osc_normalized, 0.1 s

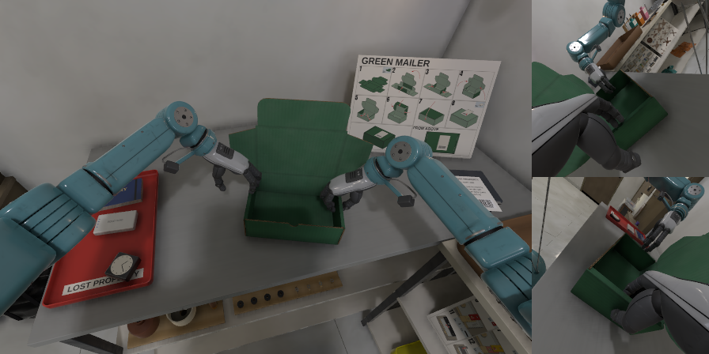R 515 -192 863, 0 -4 -100, 20 98 -4, 4, tips 16 43 121, 20 61 124, 4 64 123. L 543 75 914, 2 -4 -100, 7 100 -4, 60, tips 15 -9 125, 21 -84 125, 4 -84 125. Base. Head 0 48. Camera 128 0 1411, 67 0 -74, 0 -100 0

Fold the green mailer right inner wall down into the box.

[0.000, 0.000, 0.000, 0.000, 0.000, 0.000, 1.00, 0.000, 0.000, 0.000, 0.000, 0.000, 0.000, 0.000, 0.000, 0.000, 0.000, 0.000, 0.000, 0.000, 0.000, 0.000, -0.34, 0.000, 0.000, 0.000, 0.000, 0.000, 0.000, 0.000, 0.000, 0.000, 0.000, 0.000, 0.000, 0.000, 0.000]
